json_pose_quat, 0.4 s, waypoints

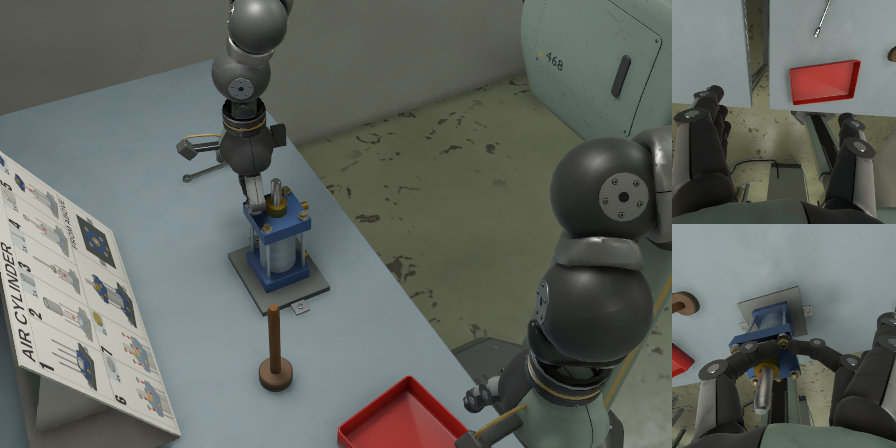R 549 -194 157, -1 0 -100, -18 -98 0, 8, tips 0 -14 129, 23 99 132, 0 12 131, -23 98 133. L 537 401 340, 0 0 -100, 0 -100 0, 126, tips 0 76 145, 23 -74 147, 0 -74 147, -23 -74 147. Base. Camera 866 606 996, -35 -60 -72, -88 47 4
{"right": {"position": [0.549, -0.194, 0.157], "rotation": [0.000, -0.996, 0.090, 0.003], "gripper": 0.008, "thumb": [0.000, -0.014, 0.129], "index": [0.023, 0.099, 0.132], "middle": [0.000, 0.012, 0.131], "ring": [-0.023, 0.098, 0.133]}, "left": {"position": [0.537, 0.401, 0.340], "rotation": [0.001, 1.000, 0.000, -0.001], "gripper": 0.126, "thumb": [0.000, 0.076, 0.145], "index": [0.023, -0.074, 0.147], "middle": [0.000, -0.074, 0.147], "ring": [-0.023, -0.074, 0.147]}, "base": [0.000, 0.000, 0.000]}

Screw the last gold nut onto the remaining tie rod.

{"right": {"rotation": [0.000, -0.996, 0.092, 0.003], "gripper": 0.000, "thumb": [0.000, -0.009, 0.129], "index": [0.023, 0.101, 0.130], "middle": [0.000, 0.007, 0.131], "ring": [-0.023, 0.103, 0.129]}}
